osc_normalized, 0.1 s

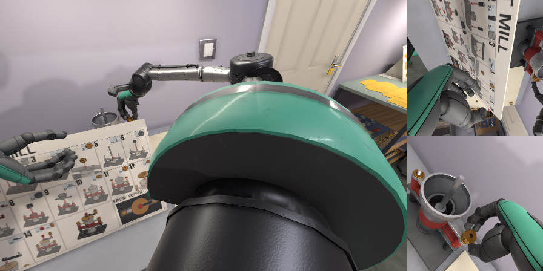R 482 -589 160, 3 0 -100, 94 -33 3, 19, tips 8 28 124, 30 59 125, 12 65 125, -10 42 62, -22 40 56. L 419 -286 283, -27 -95 -17, 1 -18 98, 30, tips 15 -24 124, 21 -69 126, 4 -69 125, -12 -70 122, -28 -72 109. Base. Head -73 38. Camera 44 -83 565, 20 -76 -62, -96 -29 4

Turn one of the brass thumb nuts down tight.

[0.000, 0.000, 0.000, 0.000, 0.000, 0.000, 0.94, 0.022, -0.009, 0.005, 0.003, 0.008, 0.003, 0.000, 0.000, 0.000, 0.000, 0.000, 0.000, 0.000, 0.000, 0.000, 0.000, 0.000, 0.000, 0.000, 0.000, 0.000, 0.38, 0.000, 0.000, 0.000, 0.000, 0.000, 0.000, 0.000, 0.000, 0.000, 0.000, 0.000, 0.000, 0.000, 0.000, 0.000, 0.000, 0.000, 0.000, 0.000, 0.000]
